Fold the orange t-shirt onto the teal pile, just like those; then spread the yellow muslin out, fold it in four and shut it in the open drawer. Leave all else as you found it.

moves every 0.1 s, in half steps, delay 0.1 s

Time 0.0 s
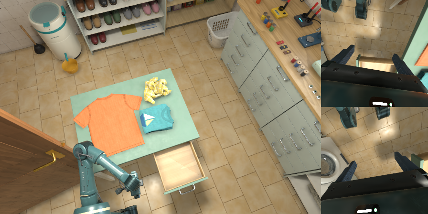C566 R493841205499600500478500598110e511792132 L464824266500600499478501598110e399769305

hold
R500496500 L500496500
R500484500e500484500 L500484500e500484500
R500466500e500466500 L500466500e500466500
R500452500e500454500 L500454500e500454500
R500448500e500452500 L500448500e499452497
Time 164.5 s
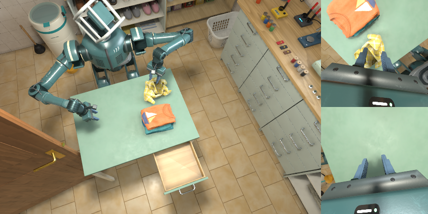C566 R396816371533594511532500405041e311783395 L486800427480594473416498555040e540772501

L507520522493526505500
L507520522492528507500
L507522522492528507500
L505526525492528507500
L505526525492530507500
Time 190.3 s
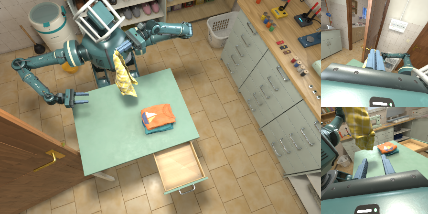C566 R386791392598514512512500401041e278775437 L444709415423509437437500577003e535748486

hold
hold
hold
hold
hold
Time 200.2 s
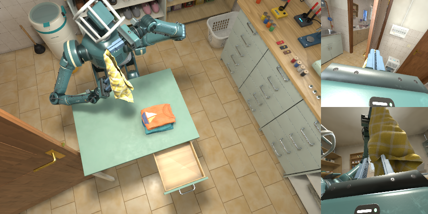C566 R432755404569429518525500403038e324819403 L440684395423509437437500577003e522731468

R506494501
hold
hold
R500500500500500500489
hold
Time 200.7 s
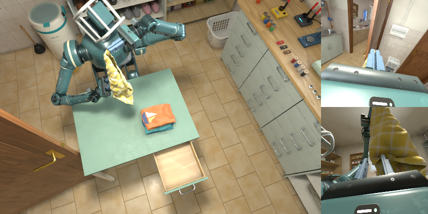C566 R433754404569430518525500403036e325820402 L440684395423509437437500577003e522731468

hold
hold
R500500500500500500490
hold
hold
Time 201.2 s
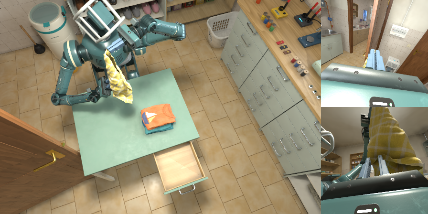C566 R433754404569430518525500403017e325820402 L440684395423509437437500577003e522731468

hold
hold
hold
hold
hold
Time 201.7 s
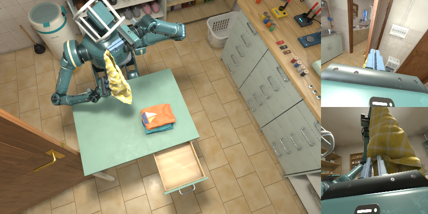C566 R433754404569430518525500403017e325820402 L440684395423509437437500577003e522731468

hold
hold
R500500500500500500492
R500500500500500500492
R500500500500500500492
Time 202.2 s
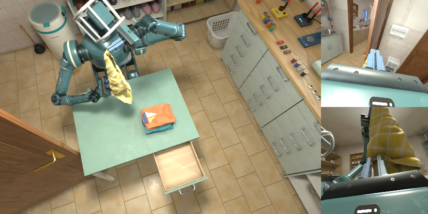C566 R433754404569430518525500403011e325820402 L440684395423509437437500577003e522731468

hold
R500500500500500500495
hold
hold
hold
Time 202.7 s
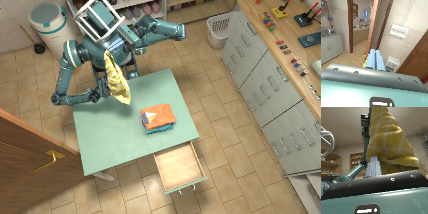C566 R433754404569430518525500403000e325820402 L440684395423509437437500577003e522731468

hold
hold
hold
hold
hold
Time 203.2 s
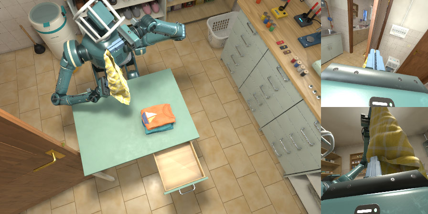C566 R433754404569430518525500403000e325820402 L440684395423509437437500577003e522731468

hold
hold
hold
R496506500
R491512500
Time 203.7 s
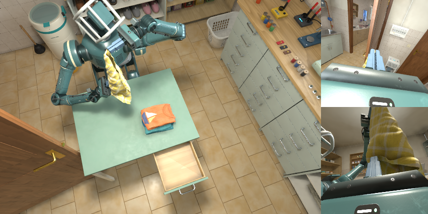C566 R432754404569430518525500403000e325820403 L440684395423509437437500577003e522731468

R487518498
R485520499e478496509
R483522498e475494510
R481520497500500500510e477496511
R481522497500500500507e476498512
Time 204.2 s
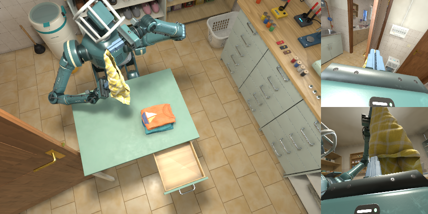C566 R428759404569430517525500403003e319819405 L440684395423509437437500577003e522731468

R480526499500500500513e477498515
R479526501e477498515
R479526501500500500520
R481524502
R481522502500500500511
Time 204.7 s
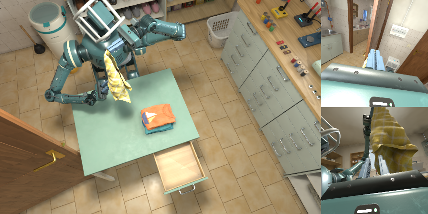C566 R423766404569430517524500403026e312819410 L440684395423509437437500577003e522731468

R483522503
R486520502500500500506
R486516502
R488512501
R493508501
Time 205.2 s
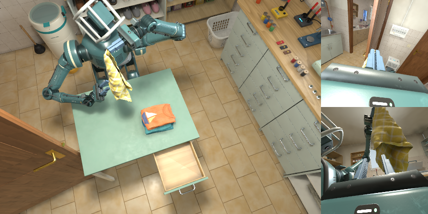C566 R419771404569429517524500403040e308818413 L440684395423509437437500577003e522731468

hold
hold
hold
hold
hold
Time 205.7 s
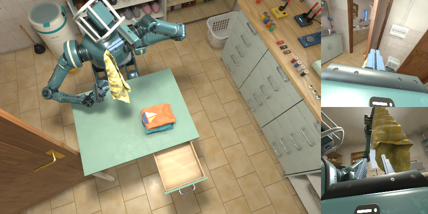C566 R418772404569429517524500403040e308818413 L440684395423509437437500577003e522731468

hold
R503500499500494500500
R508500497499490497500
R511498496501486498500
R511498496501484498503
R511498496502482496500
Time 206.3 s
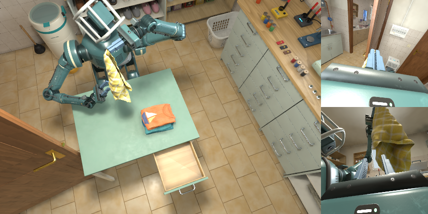C566 R420771404566429522532500405040e312818409 L440684395423509437437500577003e522731468

R513496496502480496500
R513494496502480496500e527490473
R514494498502480496500
R515494501502480496500
R515492501501478498500
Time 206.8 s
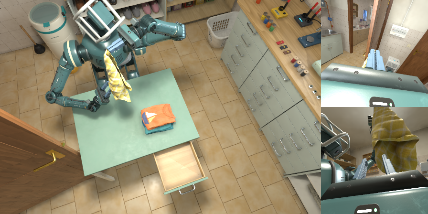C566 R424770403559426533549500413043e320816403 L440684395423509437437500577003e522731468

R515490501501478498500
R513486500501480498500
R513484502503482499500
R512484504503484499500
R512484504501486498500
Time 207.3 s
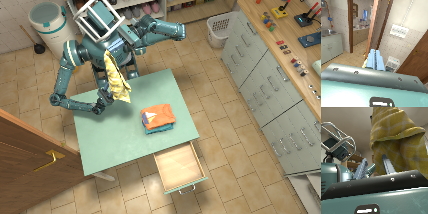C566 R427767403550424542565500424043e328815398 L440684395423509437437500577003e522731468

R510486503501490498500
R506492501501494498500
hold
hold
hold
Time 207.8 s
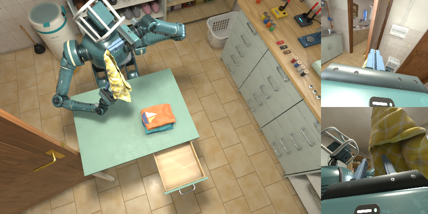C566 R429765404546423545570500428043e331814397 L440684395423509437437500577003e522731468

hold
hold
hold
hold
R499494502
R498490504499500502500
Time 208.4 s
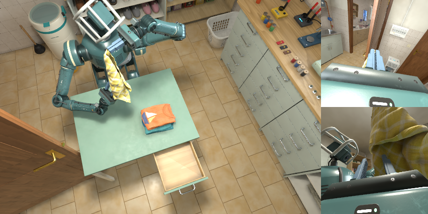C566 R429764404546423545570500428043e331814397 L440684395423509437437500577003e522731468

R500484504496500503500
R502482505496500504500
R502480505496500504500
R502480505496500503500e496480491
R504480506496500503500
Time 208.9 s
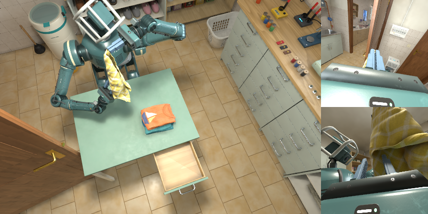C566 R429759405548427548570500428043e330810395 L440684395423509437437500577003e522731468

R505480507497500505500
R506482505497500505500
R506482505496500503500
R506484505496500503500
R504488504
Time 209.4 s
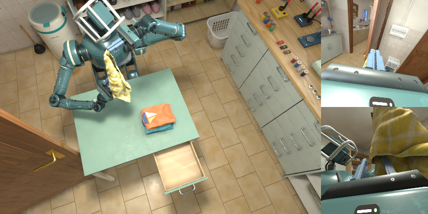C566 R431755407551430550570500428043e330807393 L440684395423509437437500577003e522731468

R504494502499500502500
hold
R500500500
hold
hold
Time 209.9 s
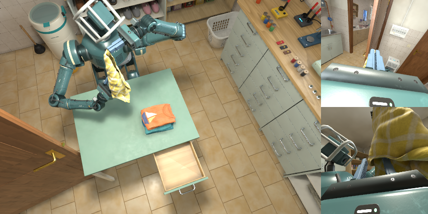C566 R431754407552431550570500428043e330806393 L440684395423509437437500577003e522731468

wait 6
R499500502500500500490
R496500503500500500480
R496500504
R496500504500500500479
R496500504
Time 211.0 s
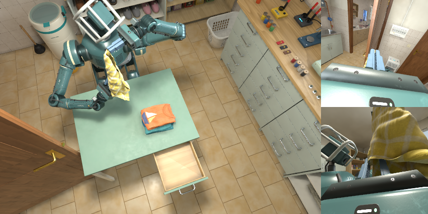C566 R431754408552430550570500428017e329806393 L440684395423509437437500577003e522731468

R496500504500500500492
R496500504500500500493
R496500503
R499500502500500500495
hold
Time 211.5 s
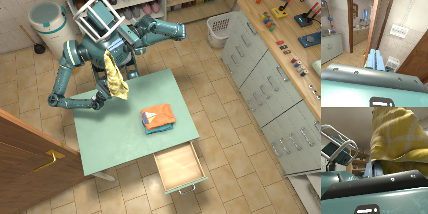C566 R430754409552430550570500428003e328806393 L440684395423509437437500577003e522731468

hold
hold
hold
hold
hold
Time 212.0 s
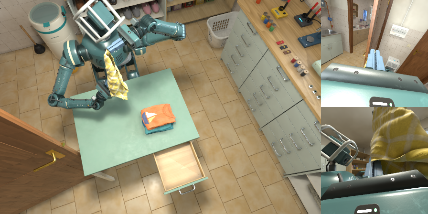C566 R430754409552430550570500428003e328806393 L440684395423509437437500577003e522731468

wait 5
R494502495496502503500 L504502497
R488502489495504506500 L504506496503502499500
R485502486494504508500 L507508495504502497500
R483504485491504509500 L505510494
R483504485491506509500 L507510495502500496500
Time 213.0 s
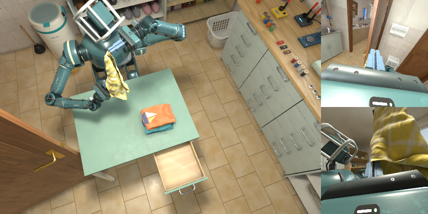C566 R427754406557436552568500426003e323802394 L442686394422511438437500578003e522732467

R482502482491508509500 L508512493503502495500
R482502482490508511500 L508512493504502496500
R480504481490508511500 L508514493504500496500
R479504480492510512500 L508514493503500495500
R479502480491510513500e462468512 L509514491503502495500
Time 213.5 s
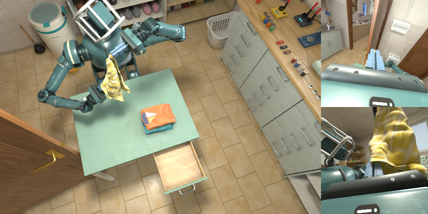C566 R422755401567447552562500421003e314796396 L444689392422516439438500579003e523733466

R478502478490512515500e464462513 L509516491504502496500
R479502476488512514500e466466514 L509518491504502496500
R479502476488514514500e467470517 L509518491504502496500
R477500475490514515500e462470521 L509520491504502496500
R476500477492516516500 L507520490503502495500
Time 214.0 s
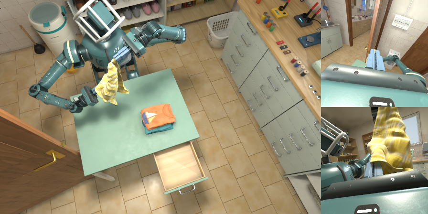C566 R416756395579462548552500415003e305787400 L446694389422522441440500580003e523734464

R477500475491516518500 L507520490504502493500
R477500475491516518500 L507520490505502494500
R476500472491518518500 L508524488504502496500
R478500473491518518500 L507524490504502496500
R478498473493520519500 L509524491504502493500
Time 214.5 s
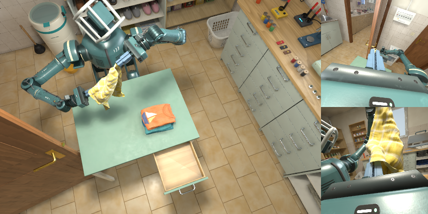C566 R409756388591480537538500407003e297780407 L448700387422528444441500581003e523736463

R476498472495520520500 L507524490504502493500
R476498472494520521500 L505526489505502494500
R479498471494520521500 L506526488505502494500
R479496471494522521500 L506526488504502493500e500500500
R478496473495522522500 L505528489504502493500
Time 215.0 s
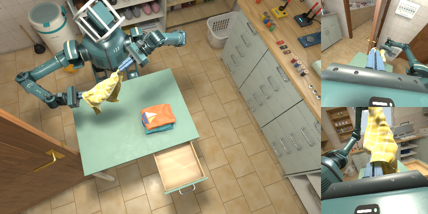C566 R403755380598500519519500402003e291774413 L450707384423535447443500582003e523737461

R478496473498522521500 L505526491505502494500
R479496471498524521500 L505528489505502494500
R479496471498524521500 L505530487504502493500
R480496472500522522500 L504530488504502493500
R480494472503522521500 L503528490505502494500
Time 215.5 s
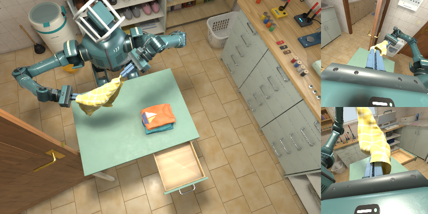C566 R398754373598520499499500400003e288769418 L451714381424542450445500583003e523738460

R480494472503524521500 L502530487505502494500
R480494472503524521500 L502530487504502493500
R482494473503524521500 L501528489504502493500
R484494474503524520500 L501528489503502495500
R484494474506524519500 L501530489503502495500
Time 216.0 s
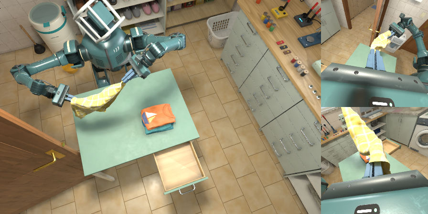C566 R393753365589540479477500403003e289764418 L452722378426548453447500584003e523740457

R484492474506524519500e512468495 L502530487505502494500
R484492474506524519500 L501528489505502494500
R485492477506524519500 L498528490503502495500
R487492478509522518500 L498528490503502495500
R488492476510522516500 L499528488504502493500
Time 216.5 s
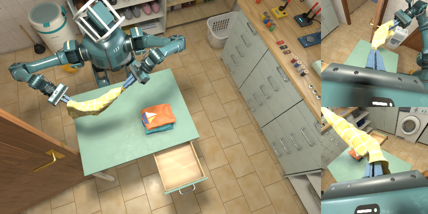C566 R389751358575556464457500410003e293756416 L452730375428554456448500586003e522741455

R489494477510522516500 L498528490504502493500
R488494478508522515500 L498526490503502495500
R489494481508520515500 L498524490503500495500
R489492481509520513500 L498524490503500495500
R492492480510520512500 L496524491503502495500
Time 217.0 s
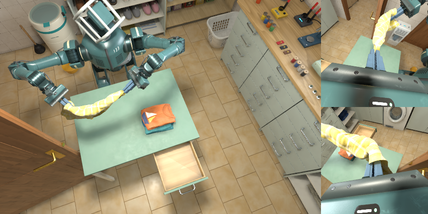C566 R386749352558569456440500420003e299748412 L451737372431559459449500586003e521742452

R493494483510518512500 L496524491504502497500
R493494483510518512500 L497522492504502497500e496498496
R493494483508518511500 L497522492503502495500
R494494486509516509500 L497518492
R494494486509514509500 L497518492502500496500
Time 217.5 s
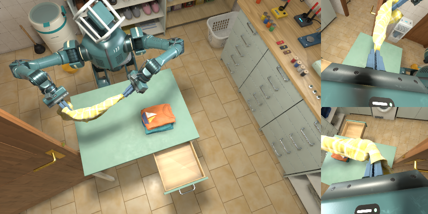C566 R384747348543578455428500431003e305741410 L450743370432562462451500587003e520743450

R496496487508514506500 L496516494502500496500
R496496489506512505500e518478500 L498514495502500496500
R496496494503508504500 L499510497
hold
L500500500
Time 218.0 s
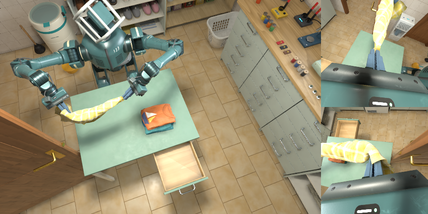C566 R383746346536582455422500437003e309737409 L449747369433564462451500587003e520743449

hold
hold
hold
hold
hold
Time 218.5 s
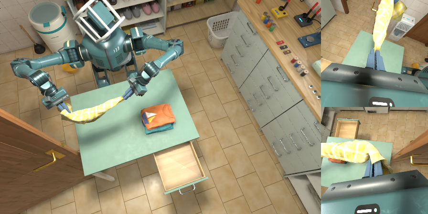C566 R383746346536582455422500437003e309737409 L449746369433564462451500587003e520743449

hold
hold
hold
hold
R499500502504502496500 L502500501501502498500
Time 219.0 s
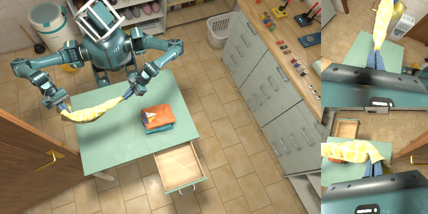C566 R383746346536582455422500437003e309737409 L449746369433564462451500587003e520743449

R499500502509504491500 L501500503502502496500
R499500502513506488500 L498500504502502496500
R498500504513508488500 L500500504502502496500
R499500506513508487500 L502500505503502495500
R500500504514508485500 L500500504503502495500
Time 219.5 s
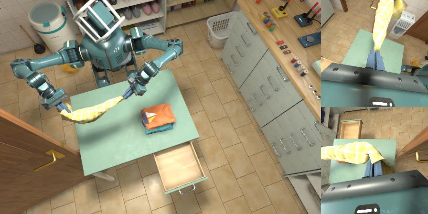C566 R383746347542582462420514442003e308739409 L449747370435567465453500588003e518742449

R500500504515508483500 L500500504503502495500
R500500504515510483500 L500500504503502495500
R499500506516510481500 L500498504502502492500
R499500506517510480500 L499500506502504492500
R497500505519510480500 L499500506504504493500
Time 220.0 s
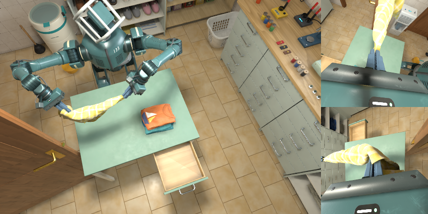C566 R383747348553579470420536453003e306742409 L449746371438572468455501589003e517740448

R499500506519510480500 L502500505504504493500
R501500507520510479500 L502500505504502493500
R499500506520510479500 L499500506504502493500
R499500506521512477500 L499500506504504493500
R499500506521512477500 L499500506504504493500
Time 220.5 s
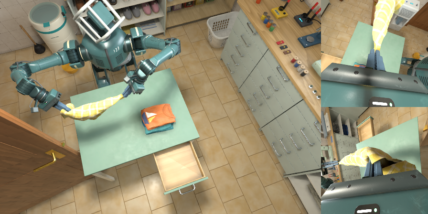C566 R383746350566572478425559470003e303746409 L449746372442577472458501591003e514738447

R501500507520510479500 L499500506504504493500
R500500509521510477500 L501500507504504493500
R498500508521510477500 L499500506504502493500
R499500506521512477500 L499500506504502493500
R499500506521512477500 L499500506502504492500
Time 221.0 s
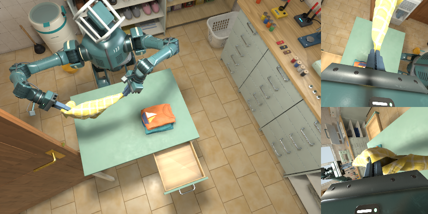C566 R383747352578560484438578491003e298751411 L449746374447581476460500592003e512736446

R501500507520510479500 L502500505502504492500
R499500506520510479500 L499500506504504493500
R499500506518510478500e481514515 L499500506504504493500
R499500506518510478500 L499500506504502493500
R501500507519510480500 L499500506504502493500
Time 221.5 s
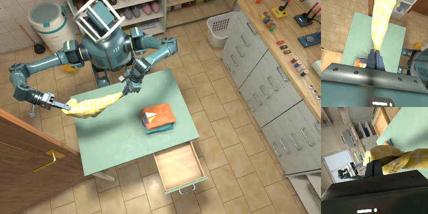C566 R383746354587546485455589511003e293756414 L449746376452585480463501593003e509734445

R499500506518508482500 L500500504503502495500
R499500506516508481500 L500500504503502495500
R499500506515508483500 L500500504503504495500
R500500504515508483500 L500500504503504495500
R500500504514508485500 L500500504503502495500
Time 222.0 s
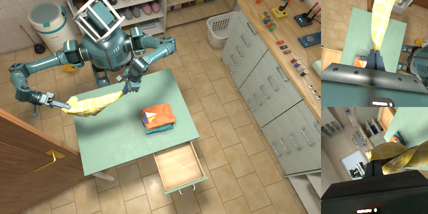C566 R383746355593534484471591529003e290760418 L449746377456588484466500594003e507733444

R498500504512508486500 L500500504503502495500
R500500504511506488500
R499500502510504489500 L501500503500502496500
R499500502
hold
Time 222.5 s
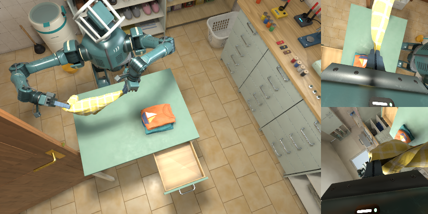C566 R382747356595526482482591538003e288763420 L449746378459590485467500595003e506732444

hold
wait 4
R502512496496498503500 L500512496
R504524493493494505500 L501524494
R503532490489490508500 L505532491501500503500
R504532493488490510500 L505532491
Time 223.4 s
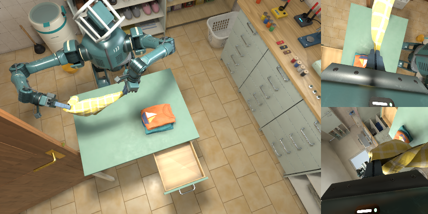C566 R383750355595528484479592534003e288764419 L449750377459590486467500595003e507734443

R504534493488490510500 L504534493499500502500
R502538492487488512500 L502538492
R502542492486488511500 L502540492499500502500
R504544493485486512500 L502542492e513514505
R503544495485486512500 L503544495499500502500
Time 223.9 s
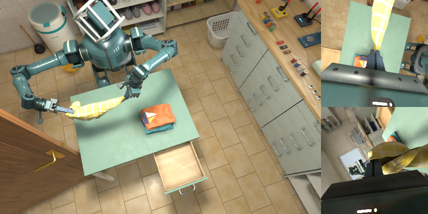C566 R383760353593535491467592519003e290765416 L450760375457589485467500595003e511738443

R501546494482486513500 L503546495499500502500
R501548494482484513500e506500492 L503548495
R503550495482484513500e511494488 L500550496499500502500
R502550496481484515500e507502490 L500552496
R499552497481484515500e508504488 L502552496499500502500
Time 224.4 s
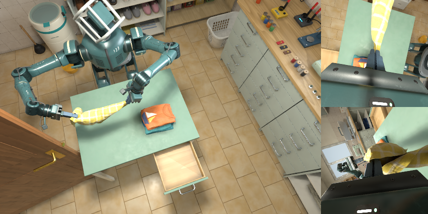C566 R384773352589545498455589499003e293765413 L450773373456588484467500594003e515744443

R499554497481482515500 L501552498500500504500
R501554498480482517500 L500554500
R503554499480482517500 L500554500499500502500
R500554500478482516500 L498554499499500502500
R497556501478482516500 L500556500499500502500
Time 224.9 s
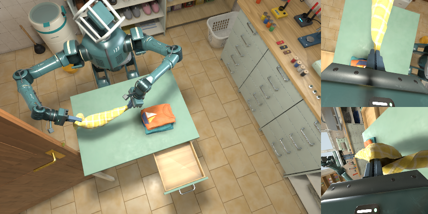C566 R384788351582558502445579474003e295766410 L450788373453587484467500594003e519751443

R498556504478482516500 L498556504
R497556510480482517500 L495556511500502500500
R495558515478480518500 L495558515500504500500e509516505
R493558519478480516500 L492556521
R493558523478482516500 L489556526500502500500
